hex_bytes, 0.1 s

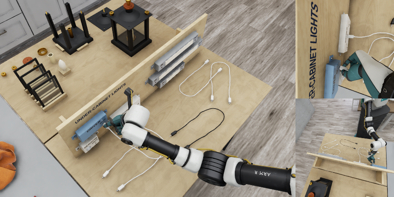R -172 900 490, -89 45 1, 41 81 43, 0, tips 11 40 123, 15 61 126, 7 45 63, -10 43 56, -22 42 51. Base. Camera 1058, 0 82 57, 100 0 0

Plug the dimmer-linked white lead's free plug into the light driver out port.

7EC8207F5800800800FFF7DA7848427DD894853800800800800800800800800800802800803
